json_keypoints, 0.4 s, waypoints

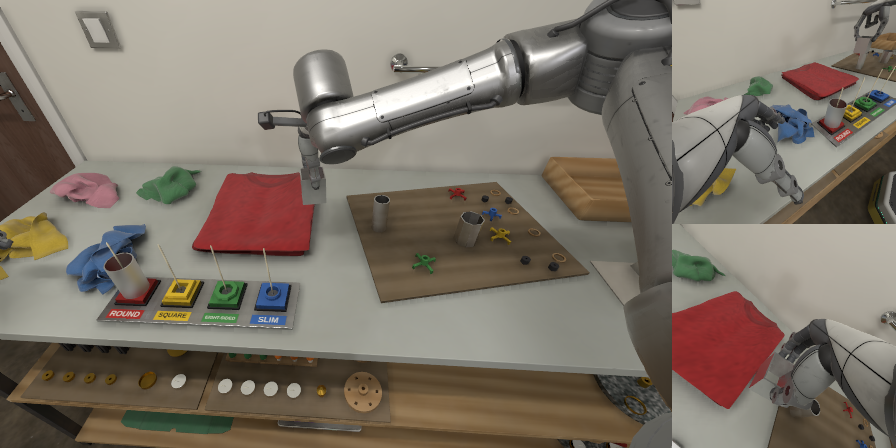R 694 -118 199, 2 -1 -100, 99 -12 2, 46, tips 13 18 134, 26 80 135, 7 80 135, -11 47 60. L 640 491 146, -26 -42 -87, -85 53 0, 104, tips 9 10 133, 25 -112 135, 7 -113 135, -11 -113 131. Base. Head -15 40. Camera 138 -20 536, 74 -20 -64, -26 -97 0
{"right": {"points": [691.7, -117.5, 319.4, 661.3, -114.6, 198.8, 726.4, -122.4, 200.1], "thumb": [13.3, 18.3, 133.7], "index": [25.8, 79.9, 135.4], "middle": [7.1, 80.1, 135.5], "ring": [-10.7, 46.7, 60.3]}, "left": {"points": [671.4, 541.7, 250.1, 587.4, 523.6, 145.9, 692.2, 457.8, 146.3], "thumb": [8.8, 9.9, 133.1], "index": [24.9, -112.5, 134.8], "middle": [6.5, -112.6, 135.3], "ring": [-11.4, -113.2, 131.3]}, "base": [0.0, 0.0, 0.000], "head": [-0.260, 0.695]}

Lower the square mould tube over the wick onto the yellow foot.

{"right": {"points": [648.5, 26.9, 336.9, 625.9, 31.6, 216.4, 675.7, 20.2, 217.5], "thumb": [14.3, 30.1, 132.0], "index": [24.6, 74.1, 135.0], "middle": [6.8, 74.2, 134.1], "ring": [-10.7, 46.0, 60.6]}, "left": {"points": [671.3, 541.7, 250.2, 587.3, 523.6, 146.0, 692.1, 457.8, 146.5]}, "base": [-0.1, -0.1, 0.000]}
